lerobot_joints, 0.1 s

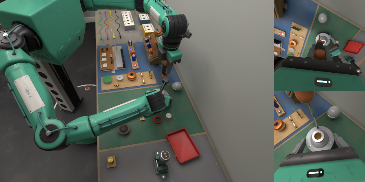R joints 67 36 -72 82 106 -63 -54, 673 -89 852, 1 70 -72, 100 -2 -1, 98. L joints 95 4 -83 64 91 -99 102, 674 -45 1008, 0 1 -100, 67 -74 -1, 29. Torso joints 563. Base. Camera 709 -579 1497, -19 59 -78, 95 32 0
{"right_j1.pos": 67.4, "right_j2.pos": 36.0, "right_j3.pos": -71.8, "right_j4.pos": 81.8, "right_j5.pos": 106.0, "right_j6.pos": -62.5, "right_j7.pos": -54.2, "right_grip.pos": 89, "left_j1.pos": 95.2, "left_j2.pos": 4.5, "left_j3.pos": -83.1, "left_j4.pos": 64.2, "left_j5.pos": 90.8, "left_j6.pos": -99.2, "left_j7.pos": 102.2, "left_grip.pos": 26, "t1.pos": 563.2, "forward.pos": 0.0, "left.pos": 0.0, "turn_left.pos": 0.0}

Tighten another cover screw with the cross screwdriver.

{"right_j1.pos": 67.7, "right_j2.pos": 36.0, "right_j3.pos": -71.6, "right_j4.pos": 82.0, "right_j5.pos": 106.1, "right_j6.pos": -62.6, "right_j7.pos": -53.9, "right_grip.pos": 80, "left_j1.pos": 96.0, "left_j2.pos": 4.6, "left_j3.pos": -83.9, "left_j4.pos": 64.0, "left_j5.pos": 92.1, "left_j6.pos": -98.8, "left_j7.pos": 71.4, "left_grip.pos": 0, "t1.pos": 557.9, "forward.pos": 0.0, "left.pos": 0.0, "turn_left.pos": 0.0}
